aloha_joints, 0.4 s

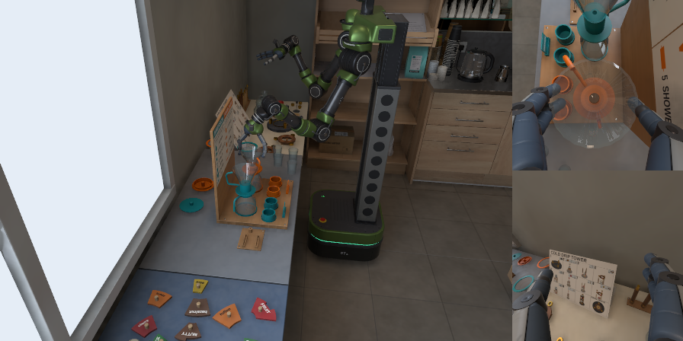R joints 23 22 127 82 -103 71, 596 -220 398, 85 40 -34, 42 -91 0, 126, tips 0 -75 146, 12 74 147, -12 74 147. L joints 39 25 106 11 -85 130, 529 615 206, 4 45 -89, 100 -8 0, 93, tips 0 53 146, 12 -60 147, -12 -54 147. Torso joints 573. Base. Camera 258 2173 1075, 13 -84 -52, -99 -15 -1
[0.684, 0.431, 1.852, 0.197, -1.480, 2.274, 0.74, 0.000, 0.053, 0.146, 0.012, -0.060, 0.147, -0.012, -0.054, 0.147, 0.404, 0.381, 2.218, 1.428, -1.793, 1.240, 1.00, 0.000, -0.075, 0.146, 0.012, 0.074, 0.147, -0.012, 0.074, 0.147, 0.573, 0.000, 0.000, 0.000]

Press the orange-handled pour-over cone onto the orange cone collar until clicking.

[0.685, 0.420, 1.831, 0.199, -1.452, 2.267, 0.62, 0.000, 0.014, 0.142, 0.012, -0.024, 0.147, -0.012, -0.026, 0.148, 0.400, 0.383, 2.215, 1.425, -1.792, 1.241, 1.00, 0.000, -0.075, 0.146, 0.012, 0.074, 0.147, -0.012, 0.074, 0.147, 0.572, 0.000, 0.000, 0.000]
